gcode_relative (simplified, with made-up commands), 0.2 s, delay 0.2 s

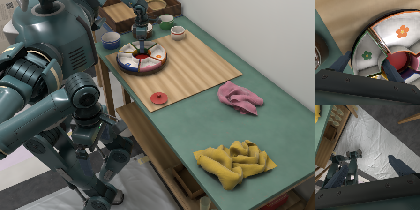R 304 -372 328, 0 0 -100, 0 -100 0, 110. L 161 546 48, -1 1 -100, 17 -99 -1, 86. Base. Camera 598 -861 994, -19 71 -68, 97 23 -3

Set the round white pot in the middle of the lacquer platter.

T2 G91 G1 X8.0 Y9.3 Z20.4
